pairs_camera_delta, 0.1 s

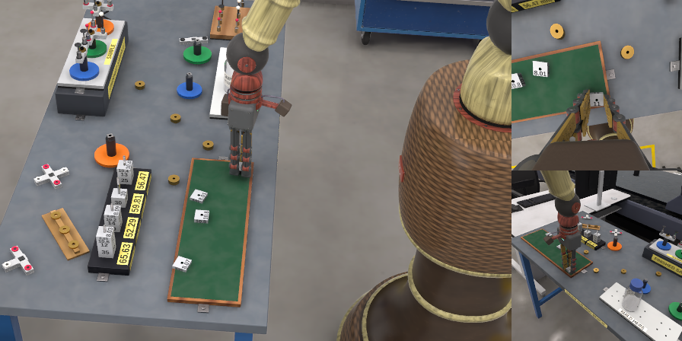R -28 -18 1825, -4 75 66, 21 -64 74, 27. Camera 1231, 4 -75 -66

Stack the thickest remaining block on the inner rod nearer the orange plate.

position x=-10 y=-11 z=-18 grip=-9
